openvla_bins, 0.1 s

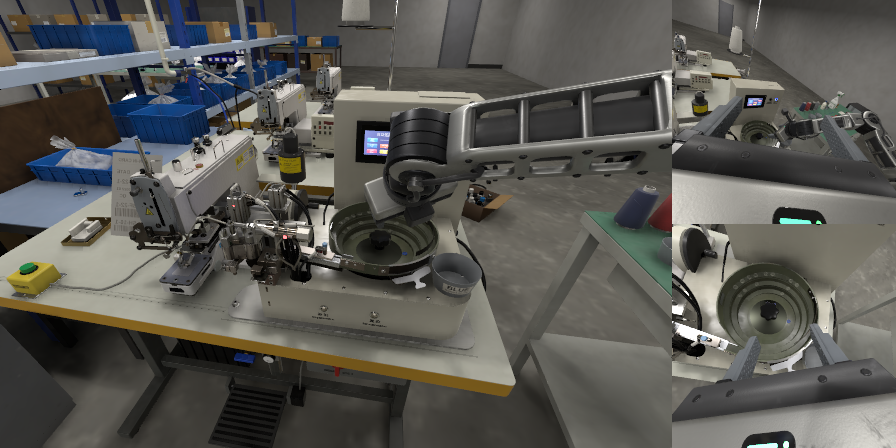R 110 -19 494, 13 27 96, 94 -35 -3, 70. L -160 -181 157, 70 -33 63, 71 30 -63, 110. Camera 1262, 0 -83 -56

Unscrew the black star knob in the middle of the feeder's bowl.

124 129 142 121 145 154 162 128 128 128 128 128 128 255
